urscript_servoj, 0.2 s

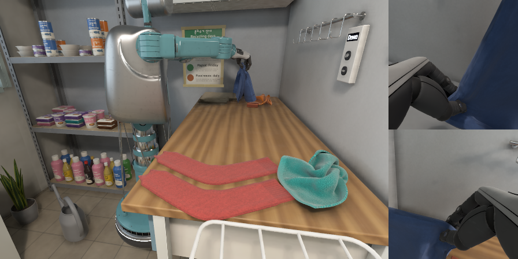R joints 96 -3 -85 71 30 -81 117, 652 88 1077, 45 35 -82, 82 -53 22, 2, tips 16 31 125, 21 48 125, 3 48 126. L joints 87 35 -61 67 54 -55 -6, 737 270 1077, 39 22 -89, -83 50 -24, 3, tips 15 -30 125, 21 -48 125, 5 -48 126. Torso joints 293. Base. Camera 18 -1079 1163, 23 91 -36, 97 -25 -2
servoj([1.6797, -0.0557, -1.4790, 1.2364, 0.5187, -1.4144, 2.0383]) # right
rq_move(249) # right
set_thumb([0.016, 0.031, 0.125]) # right
set_index([0.021, 0.048, 0.125]) # right
set_middle([0.003, 0.048, 0.126]) # right
servoj([1.5226, 0.6069, -1.0604, 1.1751, 0.9359, -0.9616, -0.0961]) # left
rq_move(248) # left
set_thumb([0.015, -0.030, 0.125]) # left
set_index([0.021, -0.048, 0.125]) # left
set_middle([0.005, -0.048, 0.126]) # left
set_torso([0.293])
set_base([0.000, 0.000, 0.0000])

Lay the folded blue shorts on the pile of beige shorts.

servoj([1.6684, -0.0533, -1.4977, 1.2423, 0.5204, -1.4075, 2.0570]) # right
rq_move(254) # right
set_thumb([0.019, 0.069, 0.107]) # right
set_index([0.018, 0.024, 0.112]) # right
set_middle([0.006, 0.035, 0.118]) # right
servoj([1.4996, 0.6145, -1.0691, 1.1971, 0.9092, -0.9587, -0.0686]) # left
rq_move(255) # left
set_thumb([0.020, -0.070, 0.107]) # left
set_index([0.018, -0.023, 0.112]) # left
set_middle([0.005, -0.034, 0.117]) # left
set_torso([0.294])
set_base([0.000, 0.000, -0.0001])
